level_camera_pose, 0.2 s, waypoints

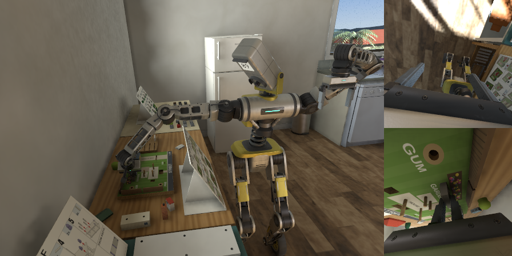R -361 707 1073, -6 82 57, -99 0 -11, 13. L 575 316 921, 0 100 0, -99 0 -11, 110. Base. Camera 1540, -2 39 92, 100 5 0
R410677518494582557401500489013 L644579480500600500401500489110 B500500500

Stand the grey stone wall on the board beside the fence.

R410678518494582557401500489000
